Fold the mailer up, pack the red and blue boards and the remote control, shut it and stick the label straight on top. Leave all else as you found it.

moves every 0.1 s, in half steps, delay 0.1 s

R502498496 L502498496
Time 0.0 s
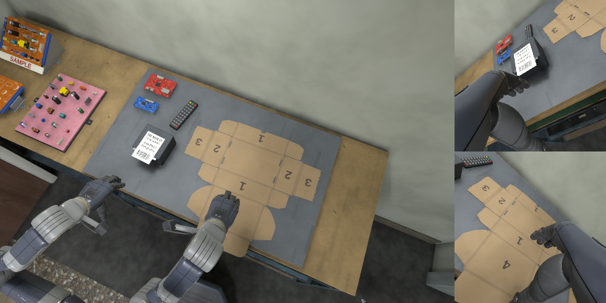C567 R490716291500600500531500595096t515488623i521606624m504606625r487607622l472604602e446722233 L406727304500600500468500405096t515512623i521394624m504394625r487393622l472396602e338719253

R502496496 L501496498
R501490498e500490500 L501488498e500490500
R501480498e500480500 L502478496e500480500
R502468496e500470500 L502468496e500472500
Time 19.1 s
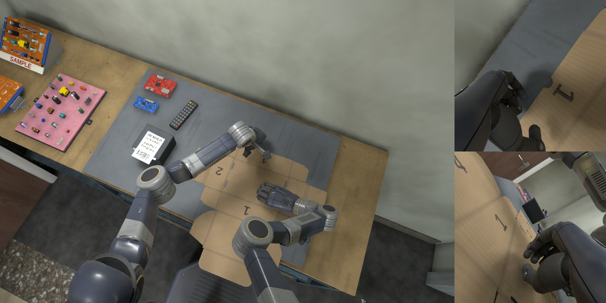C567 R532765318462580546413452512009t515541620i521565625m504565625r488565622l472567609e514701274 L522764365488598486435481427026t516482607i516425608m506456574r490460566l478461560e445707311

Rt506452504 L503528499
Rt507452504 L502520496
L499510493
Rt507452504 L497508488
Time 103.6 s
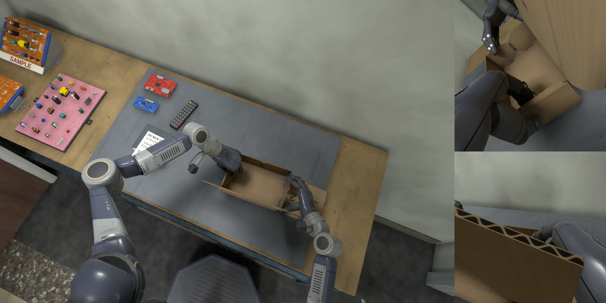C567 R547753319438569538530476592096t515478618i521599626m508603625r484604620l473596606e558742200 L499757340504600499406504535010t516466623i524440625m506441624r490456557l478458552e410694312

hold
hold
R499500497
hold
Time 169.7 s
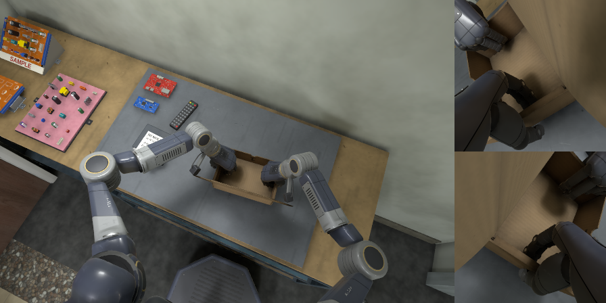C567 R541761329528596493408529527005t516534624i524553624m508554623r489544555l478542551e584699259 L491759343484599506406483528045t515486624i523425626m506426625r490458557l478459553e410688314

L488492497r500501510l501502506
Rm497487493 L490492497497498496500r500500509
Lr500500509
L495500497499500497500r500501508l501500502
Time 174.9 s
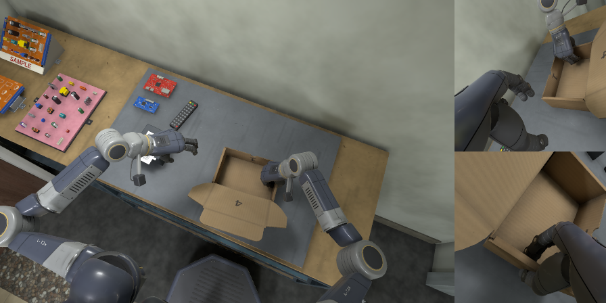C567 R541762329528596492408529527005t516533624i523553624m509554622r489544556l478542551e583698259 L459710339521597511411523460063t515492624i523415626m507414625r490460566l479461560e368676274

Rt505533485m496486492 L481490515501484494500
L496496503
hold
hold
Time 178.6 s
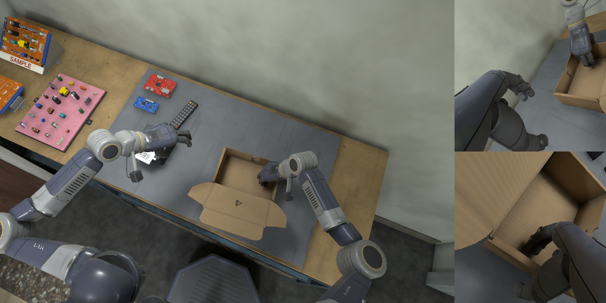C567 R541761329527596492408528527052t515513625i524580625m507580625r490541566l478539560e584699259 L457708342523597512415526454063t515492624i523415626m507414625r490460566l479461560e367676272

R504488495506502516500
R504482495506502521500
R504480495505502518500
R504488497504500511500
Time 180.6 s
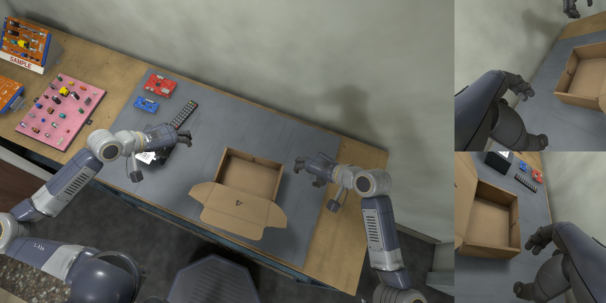C567 R563721324494600506430492571052t515513625i524580625m507580625r490541566l478539560e602695233 L457708342523597512415526454063t515492624i523415626m507414625r490460566l479461560e367676272

hold
R499498497500500500500
hold
R499500497
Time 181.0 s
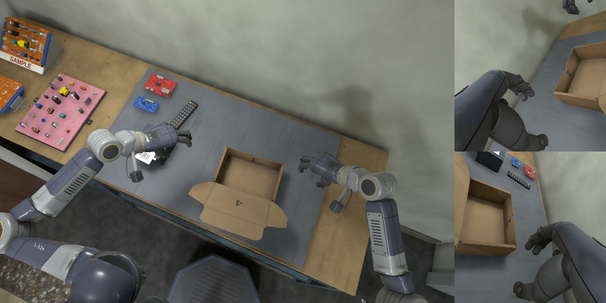C567 R564720324494600506432491573052t515513625i524580625m507580625r490541566l478539560e603695232 L457708342522597512415526454063t515492624i523415626m507414625r490460566l479461560e367676272

hold
R502500496e503494499
R501498494
R501498494
hold
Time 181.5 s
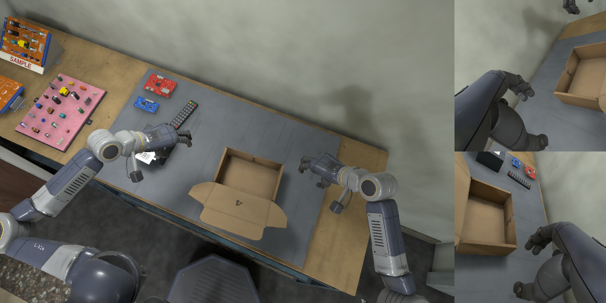C567 R564720323494600506432492573052t515513625i524580625m507580625r490541566l478539560e603694231 L457708342522597512415526454063t515492624i523415626m507414625r490460566l479461560e367676272

hold
R515490483502512501500
R530480466502522501500
R538474454502528501500
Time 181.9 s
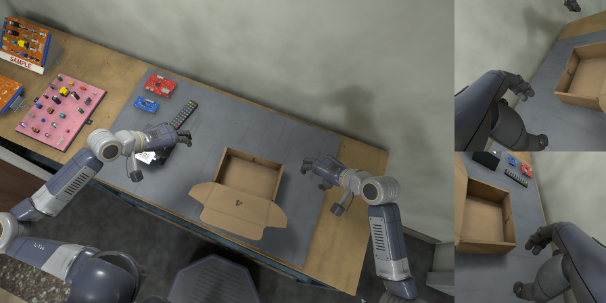C567 R567718320495600507438491578052t515513625i524580625m507580625r490541566l478539560e604695226 L457708342523597512415526454063t515492624i523415626m507414625r490460566l479461560e367676272

R540472450502530501500 L500498496
R541472453502532501500e513494437
R541472453502532501500e509492440
R541472453502530501500e506492443
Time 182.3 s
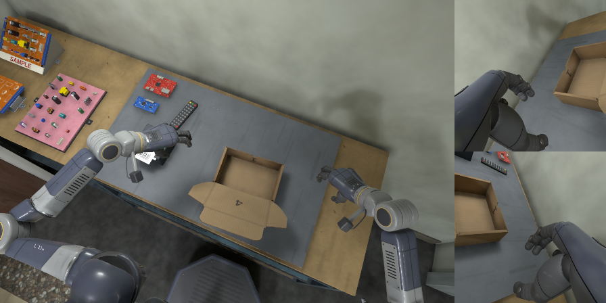C567 R576712310496599510459489590052t515513625i524580625m507580625r490541566l478539560e607694212 L457708341522597513415526454063t515492624i523415626m507414625r490460566l479461560e367676272

R540472455502530501500e504492446
R541472453502530501500e501492447
R541474453502530501500e498492448
R536476458502528501500
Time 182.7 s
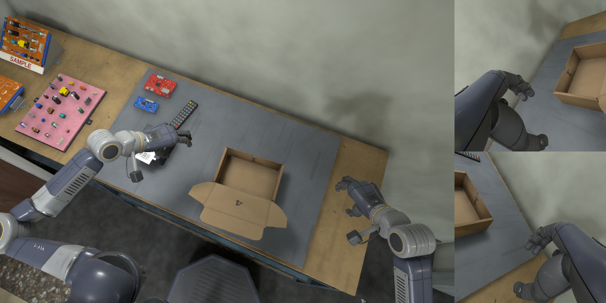C567 R585706300498599513481487597052t515513625i524580625m507580625r490541566l478539560e607693200 L457708342522597512415526454063t515492624i523415626m507414625r490460566l479461560e367676272

R531478464502524501500
R517486479500514500500
R503496493
hold
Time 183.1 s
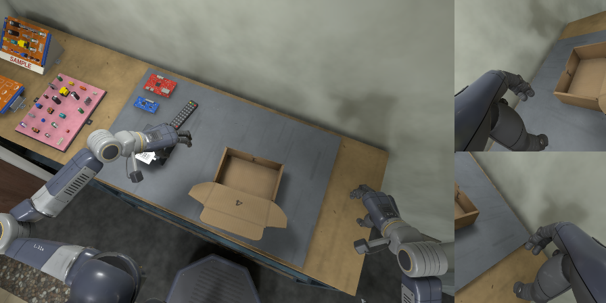C567 R589703295499599514492486599052t515513625i524580625m507580625r490541566l478539560e606692195 L457708341522597513415526454063t515492624i523415626m507414625r490460566l479461560e367676272

hold
B500501499
B499506492
R499498497 B497516478
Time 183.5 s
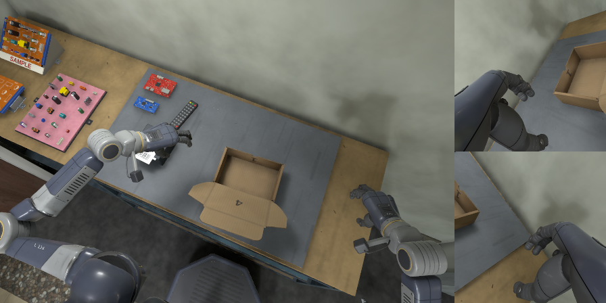C567 R590703295499599514493486599052t515513625i524580625m507580625r490541566l478539560e605692194 L458708342522597512415526454063t515492624i523415626m507414625r490460566l479461560e367676273

B495527463
B494537450
B493544441
B493549434
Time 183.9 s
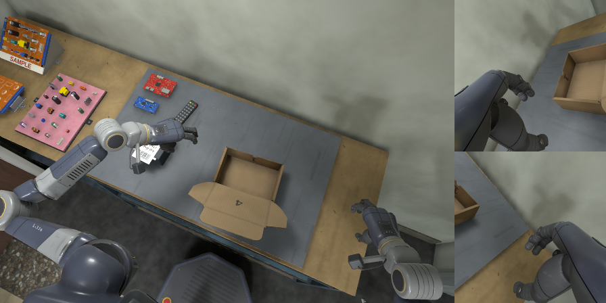C567 R586703281501599514507486599052t515513625i524580625m507580625r490541566l478539560e587692180 L462708347524597509409526467063t515492624i523415626m507414625r490460566l479461560e362676292

B493551430
B493551431
B493548435
B494542443
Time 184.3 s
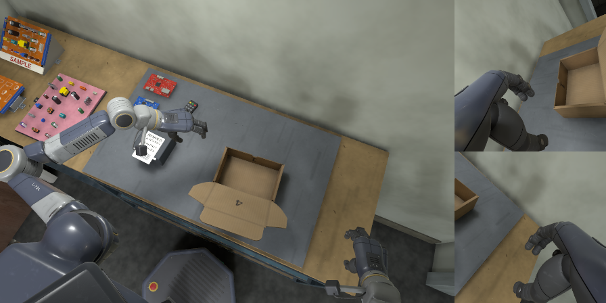C567 R577703264504599513528486595052t515513625i524580625m507580625r490541566l478539560e557692164 L470708354525597504404526487063t515492624i523415626m507414625r490460566l479461560e361676321

B495534453
B496524466
B498513481
hold
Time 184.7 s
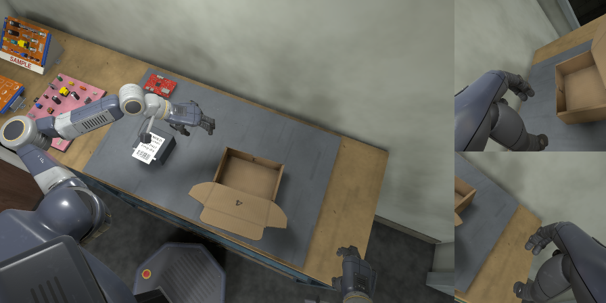C567 R570703256506599512538486591052t515513625i524580625m507580625r490541566l478539560e540692158 L474709357526597501403526497063t515492624i523415626m507414625r490460566l479461560e363675336

hold
hold
hold
hold
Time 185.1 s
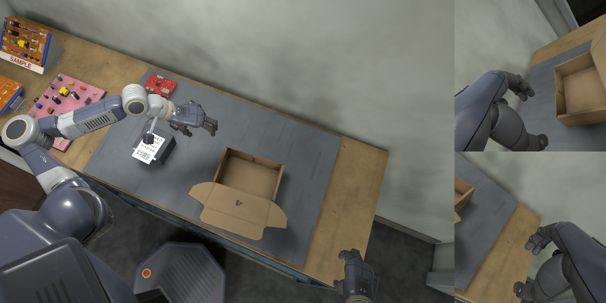C567 R572703255505599513538486591052t515513625i524580625m507580625r490541566l478539560e541692158 L475708356525597501403526498063t515492624i523415626m507414625r490460566l479461560e363676335

hold
hold
hold
hold
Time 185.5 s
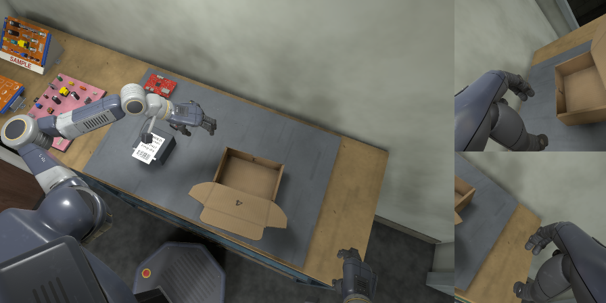C567 R571703255506599512538486591052t515513625i524580625m507580625r490541566l478539560e541692158 L475708356526597501403526497063t515492624i523415626m507414625r490460566l479461560e363676335

L483504521499490502500t500507500i500491500m500492500
L466512548498480504500t500516500i500483500m500484500
L453518569496472505500t500519499i500483500m500481500e485492486
L448520579495468506500e489486490
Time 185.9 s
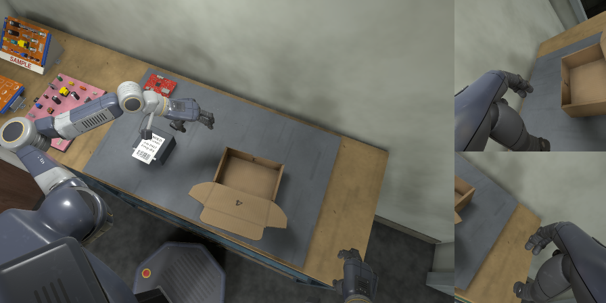C567 R571703255506599512538486591052t515513625i524580625m507580625r490541566l478539560e541692158 L469711366523597502404523484092t515507624i523399626m507400626r490460566l479461560e360675333

L447520581497468507500i500495499e491488491
L447518581497466507500e495486496
L447520581497466507500e499486497
L448522579497468507500e503490504
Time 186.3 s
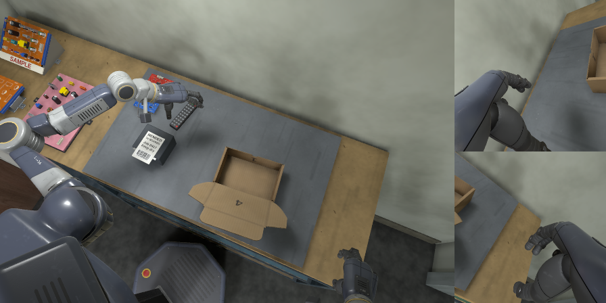C567 R571703255505599512538486591052t515513625i524580625m507580625r490541566l478539560e541692158 L457716384517598504410517459096t515512623i523394624m507394625r490460566l479461560e359673332

L447520581497468505500e505486507
L447520581497466507500
L447518581497466507500
L448520579497466507500e518492518
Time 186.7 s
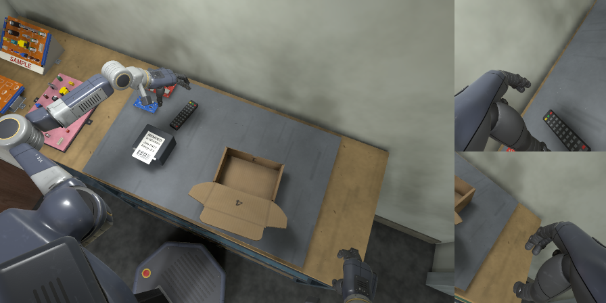C567 R571703255506599512538486591052t515513625i524580625m507580625r490541566l478539560e541692158 L445721403511599504423511438096t515512623i523394624m507394625r490460566l479461560e361671334

L448522579497468507500e524490523
L447520581497468507500e528490525
L447520581497466505500e530498526
L447520581497466507500e537502529
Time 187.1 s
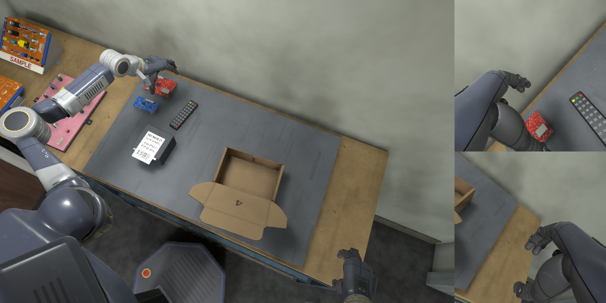C567 R571703255506599512538486591052t515513625i524580625m507580625r490541566l478539560e540692158 L434726421506600502441505420096t515512623i523394624m507394625r490460566l479461560e366669339

L448524579497468507500e544502533
L453530573497470505500
L467548555500478504500
L478568532500486504500
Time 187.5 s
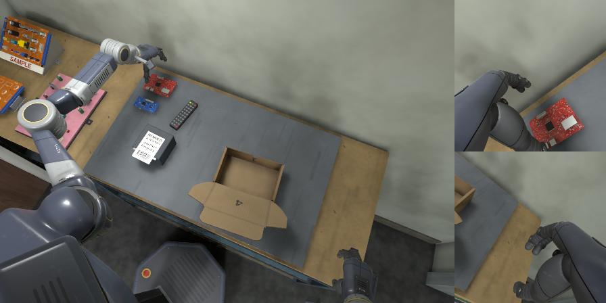C567 R571703255506599512538486591052t515513625i524580625m507580625r490541566l478539560e540692158 L424733437501600500459501409096t515512623i523394624m507394625r490460566l479461560e375672345

L489572513
L497562501e513532504
L500536496
hold
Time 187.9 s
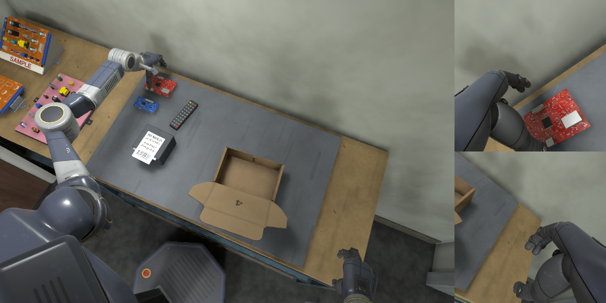C567 R571703255506599512538486591052t515513625i524580625m507580625r490541566l478539560e540692158 L422747439500600500461500408096t515512623i523394624m507394625r490460566l479461560e378679346

hold
hold
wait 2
L500496500
hold
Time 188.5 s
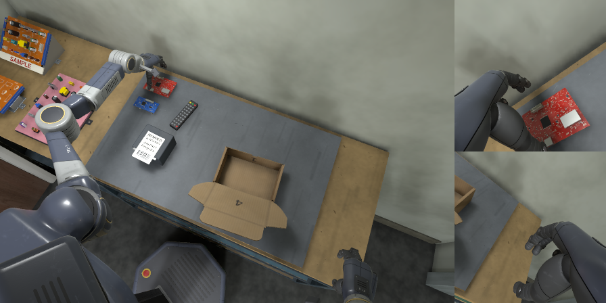C567 R571703255506599512538486591052t515513625i524580625m507580625r490541566l478539560e540692158 L422747439500600500461500408096t515512623i523394624m507394625r490460566l479461560e378679346

hold
hold
hold
L497520501
L497540501
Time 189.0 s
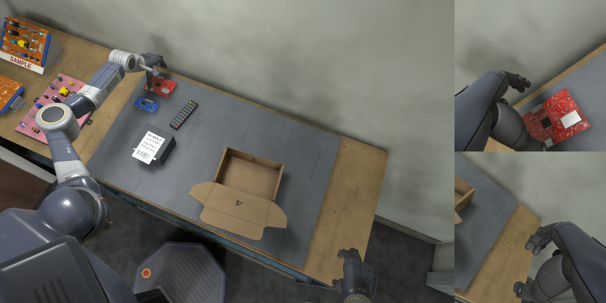C567 R571703255506599512538486591052t515513625i524580625m507580625r490541566l478539560e540692158 L422748440500600500461500408096t515512623i523394624m507394625r490460566l479461560e379680346

L499550502500498500500
L499548502
L500542500
L499536497
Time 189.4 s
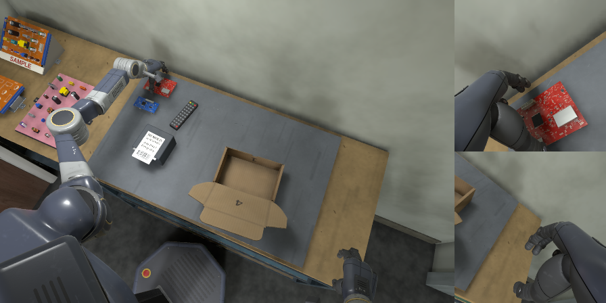C567 R571703255506599512538486591052t515513625i524580625m507580625r490541566l478539560e540692158 L422758440500600500462500407096t515512623i523394624m507394625r490460566l479461560e382686347

L500528496
L499520497
L499510497
hold
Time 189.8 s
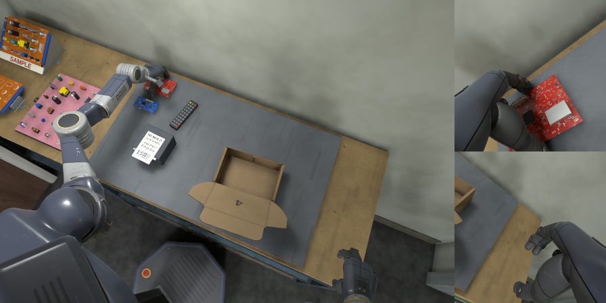C567 R571703255506599512538486591052t515513625i524580625m507580625r490541566l478539560e540692158 L422764440500600500462500407096t515512623i523394624m507394625r490460566l479461560e384691347

hold
Lt500493501i500505501m500502500
Lt500485502i500515502m500511500
Lt500485501i500515501m500512500
Lt500495500m500512500
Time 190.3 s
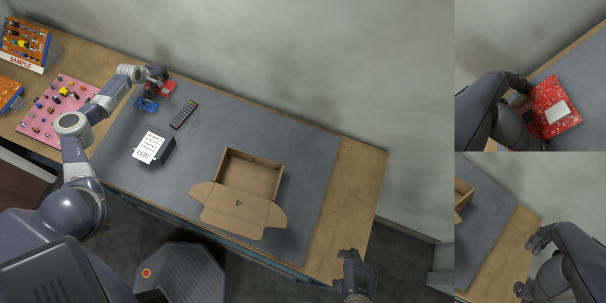C567 R571703255506599512538486591052t515513625i524580625m507580625r490541566l478539560e540692158 L422764440500600500462500407082t515502624i524405626m507403625r490460566l479461560e384691347

Lt500499500i500499500m500499500
Lt501492501i500501501m500499500r500500498l500500498
Lt501485502i500503501m499501500r500500497l500500497
Lt501485501i499507501m499505500
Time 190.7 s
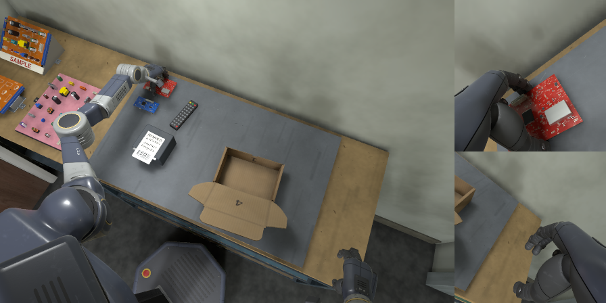C567 R571703255506599512538486591052t515513625i524580625m507580625r490541566l478539560e540692158 L422764440500600500462500407081t515500625i524404626m507403625r490460565l479461558e384691346

Lt500486501i499510501m500508500r500500497l501500497
Lr500500497
Ll501499498
Lr500500497l500500498
hold
L499496497r500499497l500500498
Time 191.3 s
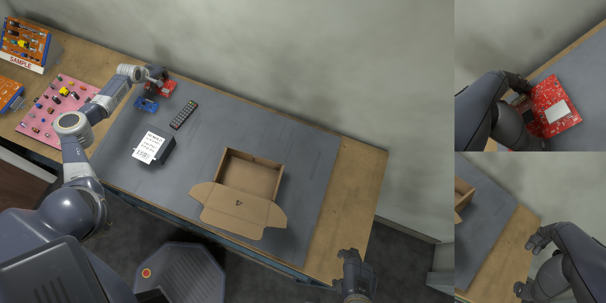C567 R571703255506599512538486591052t515513625i524580625m507580625r490541566l478539560e540692158 L422764440500600500462500407080t515499625i523405626m507404625r490460560l479460554e384691347

L499482497e496482503
L499460497
L498438499r500499498l500499498
L499424497
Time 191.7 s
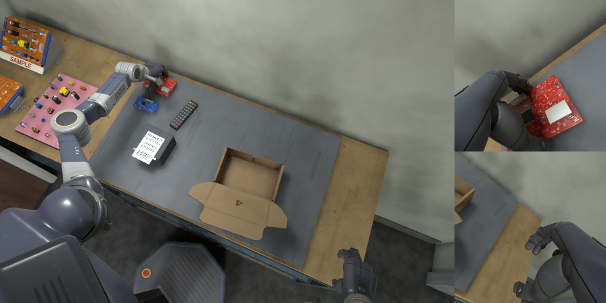C567 R571703255506599512538486591052t515513625i524580625m507580625r490541566l478539560e540692158 L422760440500600500462500407080t515499625i523405626m507404625r490459558l479460553e383687347

L499416497
L499416497r499499499l500499499e487452498
L502424496e493456501
L499436497e498464504
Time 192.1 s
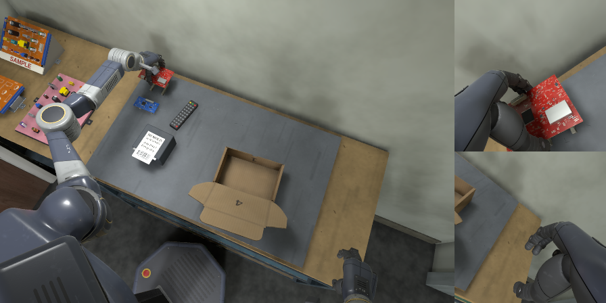C567 R571703255506599512538486591052t515513625i524580625m507580625r490541566l478539560e540692158 L422741440500600501462500407080t515499625i523405626m507404625r490458556l478459551e378675346

L499458497
hold
hold
hold
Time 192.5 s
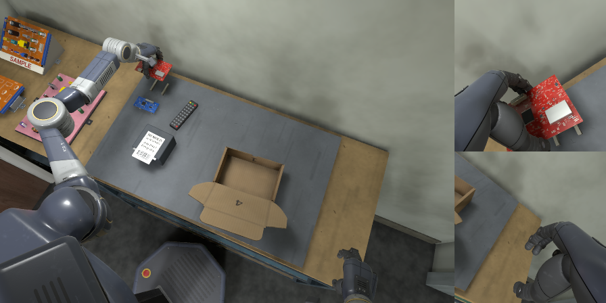C567 R571703255506599512538486591052t515513625i524580625m507580625r490541566l478539560e541692158 L422734440500600500462500407080t515499625i523405626m507404625r490458556l478458551e378672346

L501498498
hold
L508498488
L525498467
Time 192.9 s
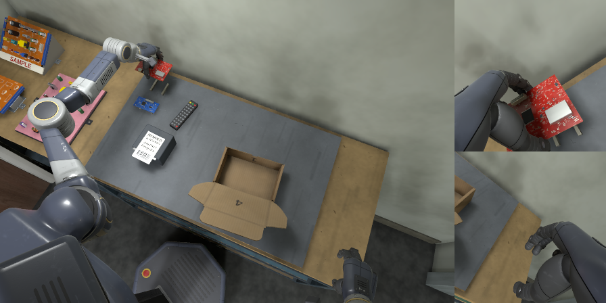C567 R571703255506599512538486591052t515513625i524580625m507580625r490541566l478539560e541692158 L423734439500600500462500407080t515499625i523405626m507404625r490458556l478458551e377672346

L543496448
L557496432500498500500e486464491
L566498423e494462495
L568498420e501466498
